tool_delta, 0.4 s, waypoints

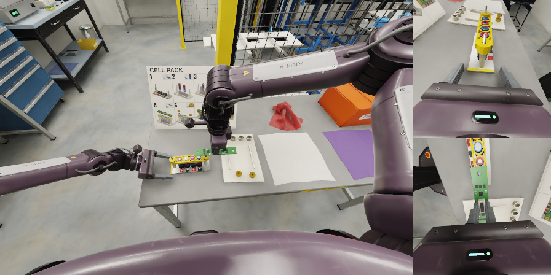R 35 490 315, 0 100 0, -7 0 100, 13. L -156 604 299, 88 46 9, 11 0 -99, 84. Base. Head -6 53. Camera 623, 0 80 60, 100 0 0

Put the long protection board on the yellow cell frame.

R571501500500501497487 L500500500 B500500500
